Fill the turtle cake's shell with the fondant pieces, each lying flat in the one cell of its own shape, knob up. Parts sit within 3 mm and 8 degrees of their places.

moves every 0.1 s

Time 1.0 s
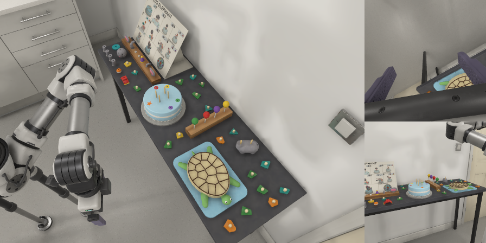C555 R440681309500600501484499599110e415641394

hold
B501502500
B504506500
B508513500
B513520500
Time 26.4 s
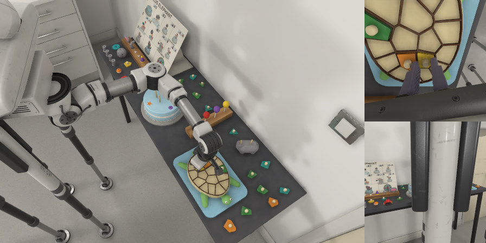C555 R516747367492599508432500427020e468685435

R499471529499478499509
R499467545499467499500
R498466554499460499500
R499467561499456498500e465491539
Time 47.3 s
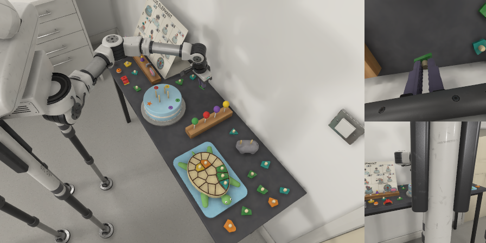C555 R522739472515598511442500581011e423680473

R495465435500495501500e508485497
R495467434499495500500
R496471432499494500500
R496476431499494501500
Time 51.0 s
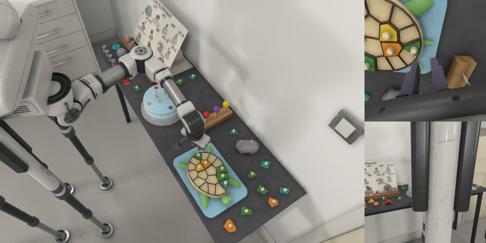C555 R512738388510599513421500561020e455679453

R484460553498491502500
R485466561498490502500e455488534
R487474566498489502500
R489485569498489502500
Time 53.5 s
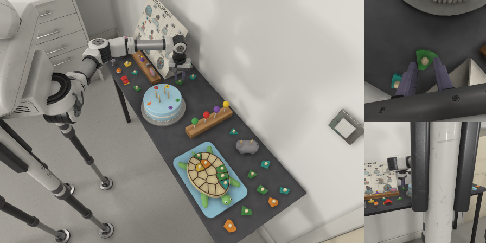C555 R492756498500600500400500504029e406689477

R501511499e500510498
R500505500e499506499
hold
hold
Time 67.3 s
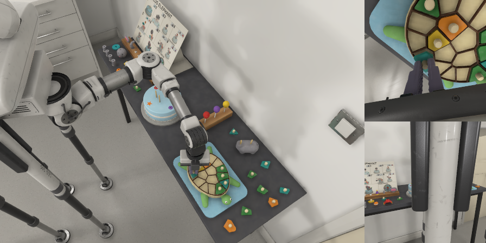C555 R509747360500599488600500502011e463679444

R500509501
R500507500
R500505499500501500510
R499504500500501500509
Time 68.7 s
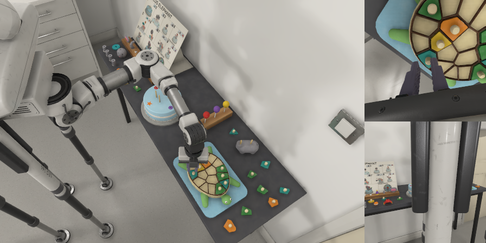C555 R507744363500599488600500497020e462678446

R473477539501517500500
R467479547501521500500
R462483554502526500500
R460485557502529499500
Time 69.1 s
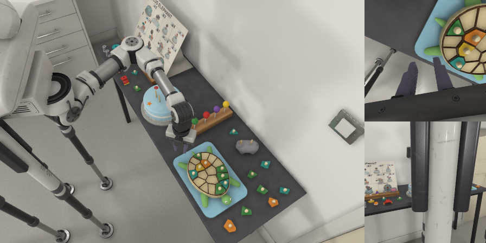C555 R493736382497600491594500466029e447673460

R458488558502533499500
R458489559502535499500e436498533
R458491560502538500500
R459493560501539500500
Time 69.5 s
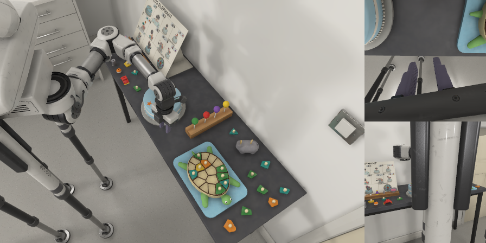C555 R476731406495600495567500426029e421671474

R459495561501540499500
R460497561501541498500
R460499562501541498500
R461501562501541498500e421508496
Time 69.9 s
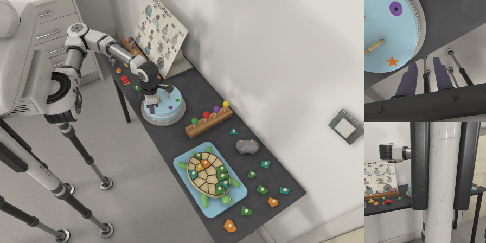C555 R459730430496600499517499401029e389671478

R463504563501540498500
R465508563501540498500
R467512563501538499500
R470518563500536499500
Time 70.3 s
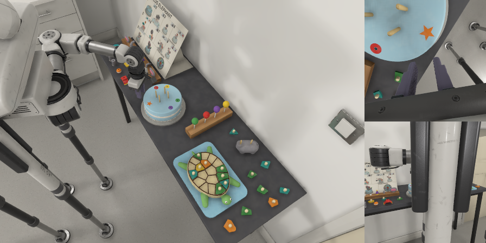C555 R445734455498600501463500407029e360676473

R474525562500534499500
R478531559500531499500
R483533552500527499500
R487532545500523499500
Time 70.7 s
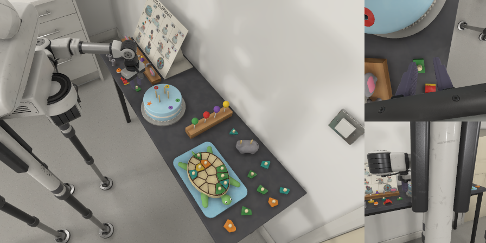C555 R436746478499600500429499429029e348681467

R492526533500516499500
R495518521501510499500
R499509510501505499500
R500504503
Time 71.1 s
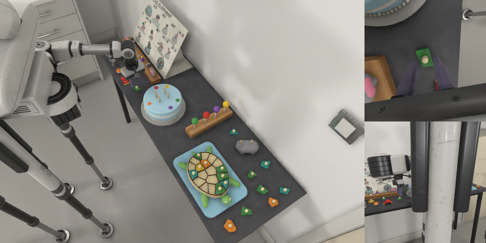C555 R434752486500600500421500439029e347684466

hold
R500500500
hold
R500504500
R500513501e503510500
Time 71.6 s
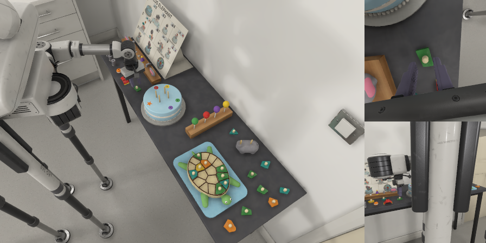C555 R434753486500600500421501439029e347684466

R500518501500500500492
R500515500
R500509500
hold
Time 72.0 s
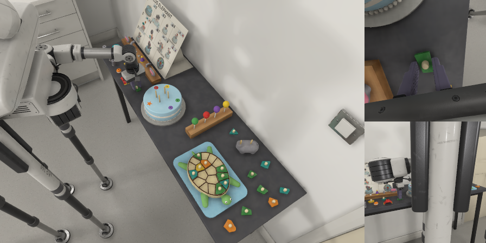C555 R434759486500600500421501439021e347688466

hold
hold
R500500500500500500479
hold
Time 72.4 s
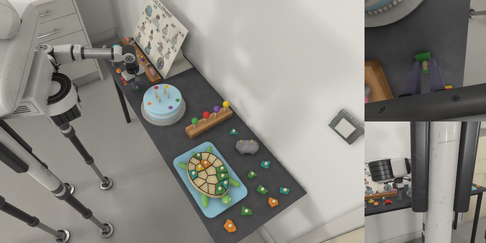C555 R434759486500600500421501439012e347688466

hold
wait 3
R500495500
R500488498
R501476489500497500500
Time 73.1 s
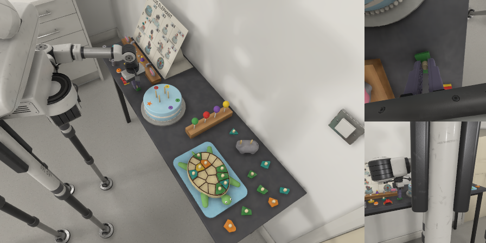C555 R434757486500600500421501439011e347687466

R502466477500493500500
R504458465499488501500
R507455456499485501500e501484502
R513456449499482501500e510483507
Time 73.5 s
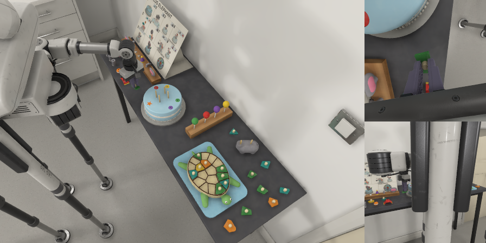C555 R436741473500600500430500428011e346680466

R519461444499479500500
R526470441499476500500
R532476440499474500500
R536484439499472501500
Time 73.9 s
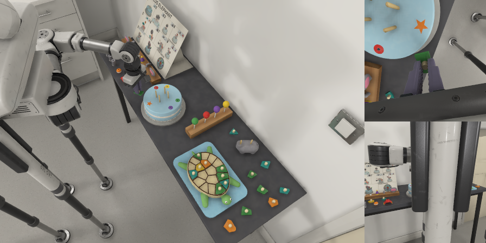C555 R446728450500600501457501410011e358672472

R540490439499471501500
R542495440499469500500e578489514
R543498440500468499500
R544501441500467500500
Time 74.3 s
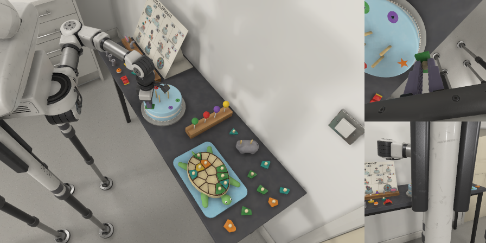C555 R462725426500600501498501400011e389666478

R544503441499467500500
R545506442499467500500
R545508442500467499500e580496477
R545509443500467500500e577500470
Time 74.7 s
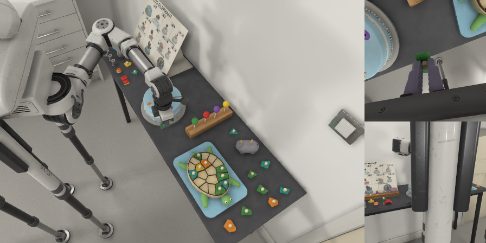C555 R480727403499600501542501409011e423662472

R545510443499468500500e572504464
R546511443499469500500
R546513443500470499500
R546514444500471499500
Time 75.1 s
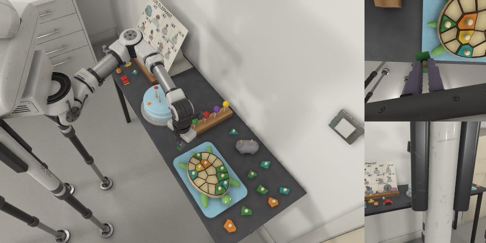C555 R498731380499600500576501436011e451664456

R545515445500473499500
R545517445500475500500
R544520446500478500500
R540522451500481499500
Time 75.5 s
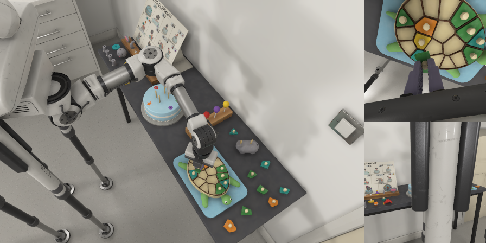C555 R516738358499600500594501466011e469667434

R535522458500485499500
R526520470500489499500
R518516481500493499500
R510510492
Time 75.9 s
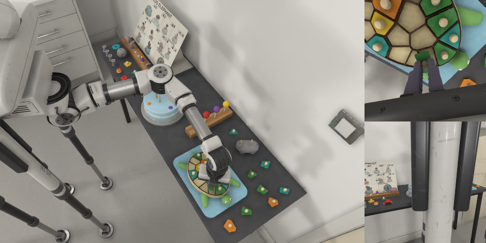C555 R527745345499600500598501482011e477672418

hold
R501501500
hold
hold
R499505501
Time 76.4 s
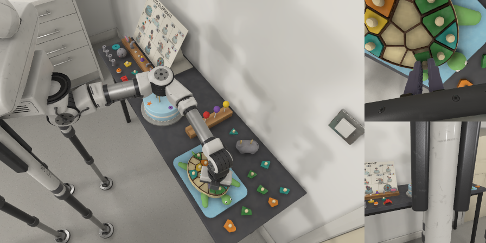C555 R528746344500600500598500482011e477673417

R499510501
R499511501
R500508500500499500510
R500505500500499500509
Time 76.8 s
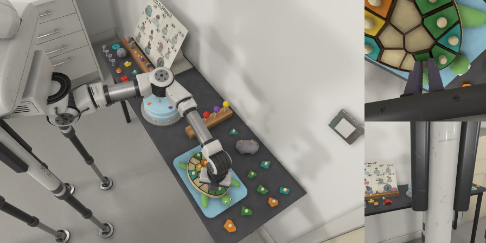C555 R527750344500600500598500483011e477675417

R500502500500500500500
hold
hold
hold
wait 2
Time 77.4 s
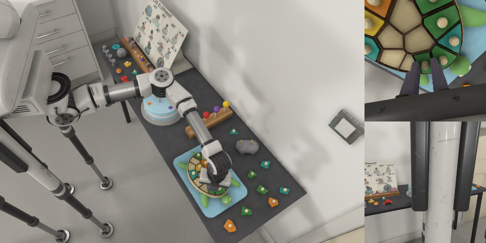C555 R527750344500600500598500483020e477675417

R500493500e499499502
R498484502e498495505
R492477511
R485475524500501500509
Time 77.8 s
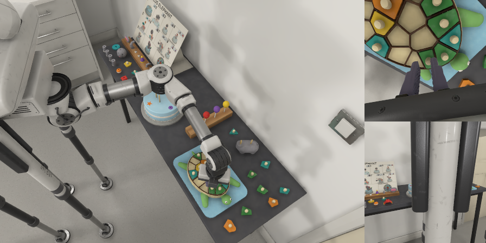C555 R525744347500600500598500482020e477673419

R477476538500502500500
R471476546500502500500
R466477552500503500500
R464479556500503501500
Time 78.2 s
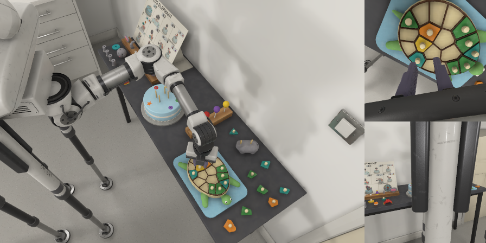C555 R513734366501600500598499479029e466666438

R462481559500503501500
R462483560500504501500e449490551
R462484560500504500500e444493548
R462485560500504501500
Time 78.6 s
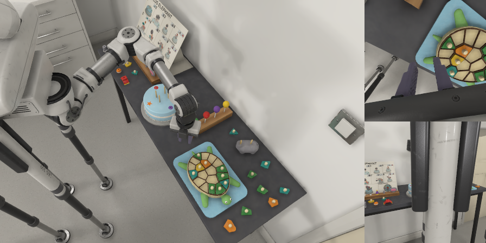C555 R498728389501600500597499474029e446661459

R461487561500504501500
R461488561500505501500
R461489561501505500500
R462490562501505500500e426501522
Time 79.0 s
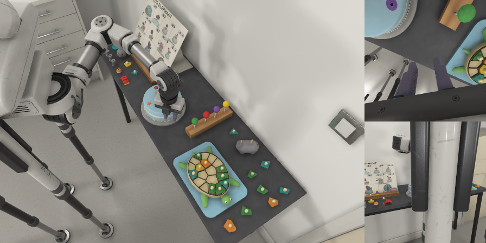C555 R482723414501600500595499468029e419659473

R462492562500505500500
R462494562500505501500
R462496562500505501500
R463499562500505500500
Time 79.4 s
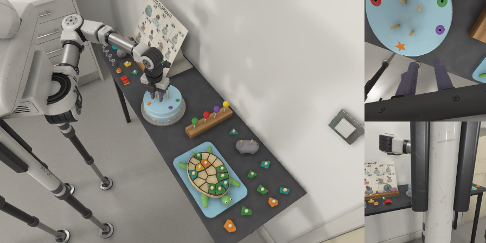C555 R466720439500600499592500461029e388661477

R464502563500504500500
R465506563501504500500
R467512563501504500500e452515489
R468518562501505500500e460519489
